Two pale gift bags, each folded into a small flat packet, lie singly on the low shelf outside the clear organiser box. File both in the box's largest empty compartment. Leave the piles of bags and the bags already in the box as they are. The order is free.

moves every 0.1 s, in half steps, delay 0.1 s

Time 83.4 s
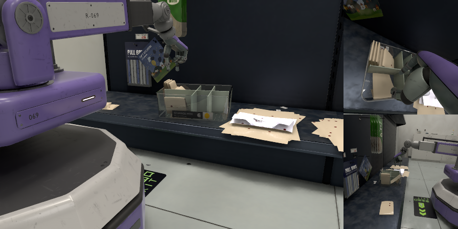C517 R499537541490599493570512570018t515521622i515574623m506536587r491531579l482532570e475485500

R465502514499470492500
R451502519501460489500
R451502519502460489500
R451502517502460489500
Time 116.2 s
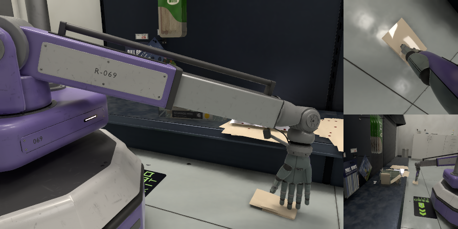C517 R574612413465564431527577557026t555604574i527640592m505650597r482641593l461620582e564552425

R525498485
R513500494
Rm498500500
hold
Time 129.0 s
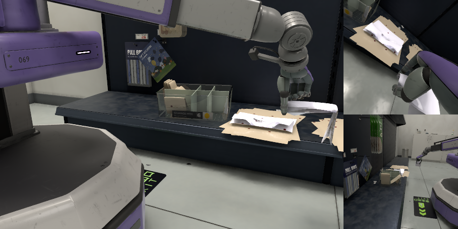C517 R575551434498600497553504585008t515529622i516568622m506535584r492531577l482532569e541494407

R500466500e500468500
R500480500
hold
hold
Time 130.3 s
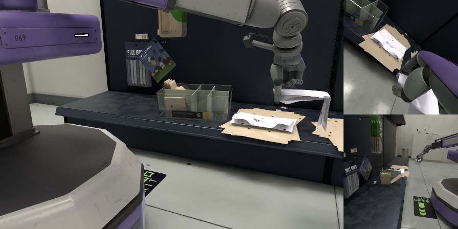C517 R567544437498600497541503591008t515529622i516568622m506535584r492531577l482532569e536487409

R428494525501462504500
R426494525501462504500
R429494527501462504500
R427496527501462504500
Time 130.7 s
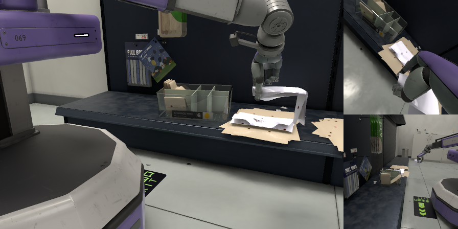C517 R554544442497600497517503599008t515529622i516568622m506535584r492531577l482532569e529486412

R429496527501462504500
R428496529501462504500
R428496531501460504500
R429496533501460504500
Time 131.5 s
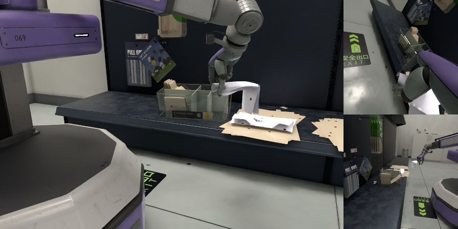C517 R529543453496600496470502595008t515529622i516568622m506535584r492531577l482532569e520486423

R437500545501464504500
R440500546501464502500
R440502548499464503500
R443502549499464504500
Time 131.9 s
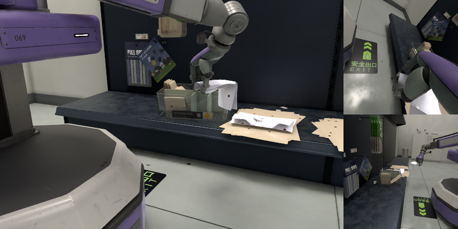C517 R517543462495600495448502585008t515529622i516568622m506535584r492531577l482532569e515486434

R444502553499464504500
R447504554501464504500
R447504554501466502500
R447504554499466503500
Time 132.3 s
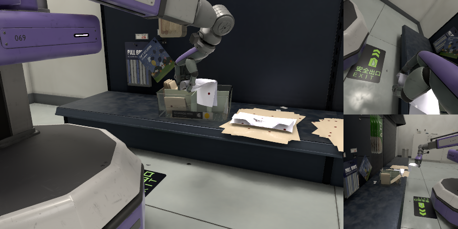C517 R507544472495600493429501570008t515529622i516568622m506535584r492531577l482532569e510487447

R447504554499466503500
R447504556499464504500
R449504554501466504500
R453502548501470502500
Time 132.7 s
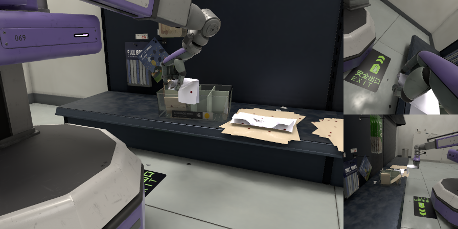C517 R497545482495599491415501552008t515529622i516568622m506535584r492531577l482532569e505488461

R461502539501476502500
R474500528501482502500
R485500518501488502500
R492500507
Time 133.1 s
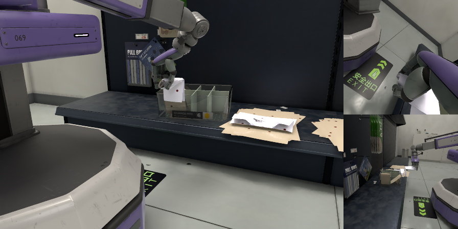C517 R489546490496599490407500536008t515529622i516568622m506535584r492531577l482532569e500489472

hold
hold
R500498500
hold
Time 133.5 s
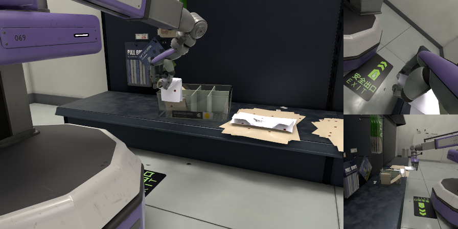C517 R488546492496599490406500534008t515529622i516568622m506535584r492531577l482532569e500490474

R501498502
R503500508498500501500
R505502515
R507506527496500501500
R509508533496500501500
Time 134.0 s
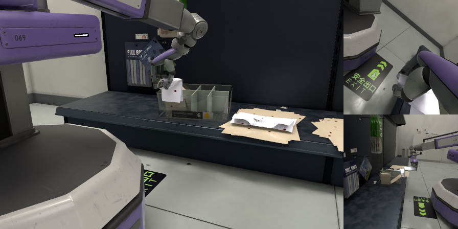C517 R489546493496599489406500534008t515529622i516568622m506535584r492531577l482532569e500490476

R510510537494500502500
R510510537494500502500
R510508537494500502500
R510508535494500502500
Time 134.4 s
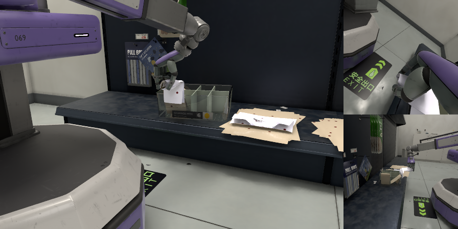C517 R491549501494599484406500534008t515529622i516568622m506535584r492531577l482532569e504493486

R510508535496500501500
R510510535496500501500
R510510535496500501500
R509510533494500502500
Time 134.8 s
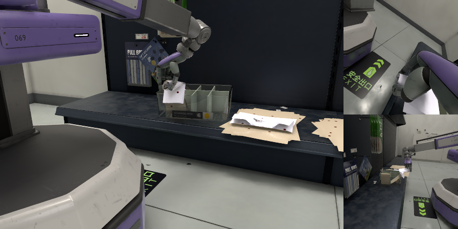C517 R492550507493598481406500534008t515529622i516568622m506535584r492531577l482532569e506495491

R509510533494500502500
R509510533494502502500
R509510531494500502500
R510510530492500503500
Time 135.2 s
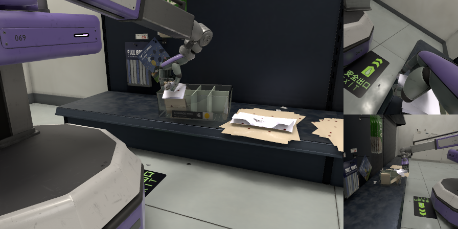C517 R494553513491597477406500534008t515529622i516568622m506535584r492531577l482532569e509497499

R510510530492500503500
R510512530494500502500
R509512531494500502500
R507510527494500502500
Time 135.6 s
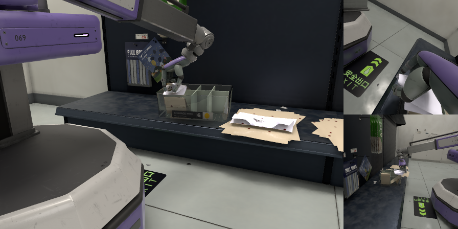C517 R496555519490596473406500534008t515529622i516568622m506535584r492531577l482532569e512500507

R505506521
R504502511498500501500
hold
hold
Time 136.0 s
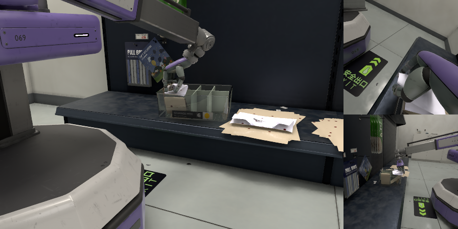C517 R497556523489595470406500534008t515529622i516568622m507535584r492531577l482532569e514503513

R500500500
hold
hold
hold
hold
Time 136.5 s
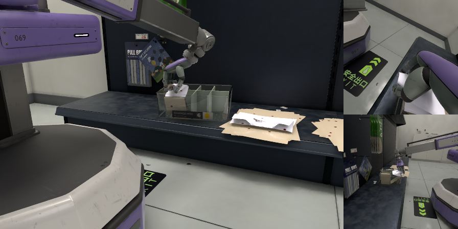C517 R497556523489595470406500534008t515529622i516568622m507535584r492531577l482532569e514503513

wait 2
Rt500492502i499507501m500500501l500500501
Rt500476503i499522500m500501502r500501500
Rt501468501i500531496m500501503r499501501l500500502
Rt501472498i501526495
Rt500483497
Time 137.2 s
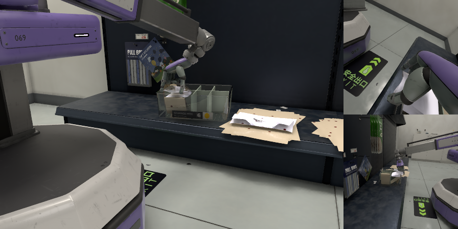C517 R497556523489595470406500534048t515502624i515595621m507536586r491531578l482532570e514503513

hold
hold
Rt500499500
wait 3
R496476489506502498500
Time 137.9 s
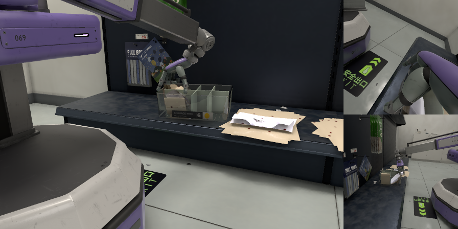C517 R497556523489595470406500534065t515490622i516604618m507536587r491532578l482532570e514503513

R494456477513504495500
R490440463517504494500
R488440460519506493500
R486446448517506494500
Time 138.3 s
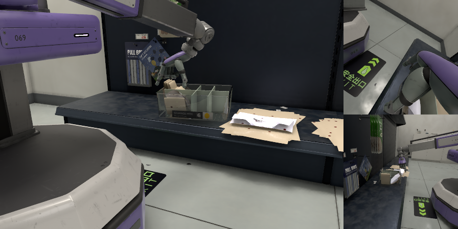C517 R496549518491597478407500536065t515490622i516604618m507536587r491532578l482532570e512496506

R486452435515506495500
R486462422513506494500
R483466415511508494500
R483470413509508495500
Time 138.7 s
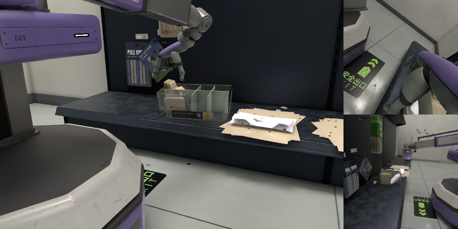C517 R493540506495599488408500540065t515490622i516604618m507536587r491532578l482532570e507486490

R482472417509506497500
R488482447506504498500
R496492476
hold
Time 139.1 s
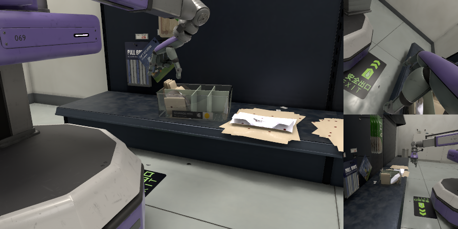C517 R491536493497600494410500544065t515490622i516604618m507536587r491532578l482532570e500481471

hold
hold
hold
hold
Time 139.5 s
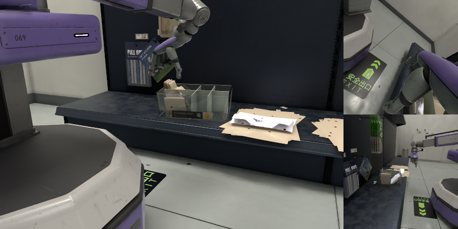C517 R491536494497600493410500544065t515490622i516604618m507536587r491532578l482532570e501481471

hold
hold
R499498498
hold
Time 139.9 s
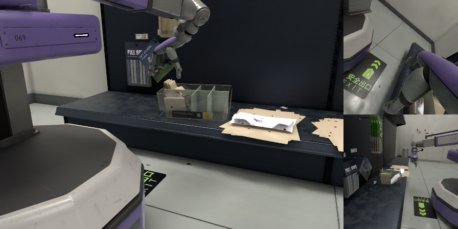C517 R491536494497600493410500544065t515490622i516604618m507536587r491532578l482532570e501481472

hold
hold
hold
hold
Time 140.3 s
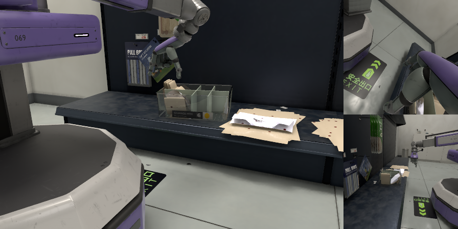C517 R491536493497600493410500544065t515490622i516604618m507536587r491532578l482532570e501481471

done
